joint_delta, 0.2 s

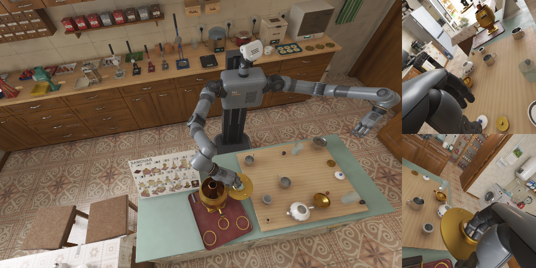R joints 73 41 -22 57 90 -87 -43, 724 -188 354, 7 17 -98, 38 91 19, 44, tips 16 15 123, 26 76 125, 6 76 125, -14 43 57. L joints 14 77 25 69 102 -103 -61, 456 613 300, 6 -4 -100, -64 77 -7, 33, tips 17 -22 123, 26 -72 124, 6 -72 124, -15 -72 121. Torso joints 612. Base. Camera 1074 -287 1238, -60 -3 -80, 6 100 -8

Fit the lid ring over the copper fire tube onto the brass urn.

R498501501505501501503485t501517497i499492499m500493498r500500500 L499500502499500500498499t500500500i500500500m500500500r500500500 B500500449
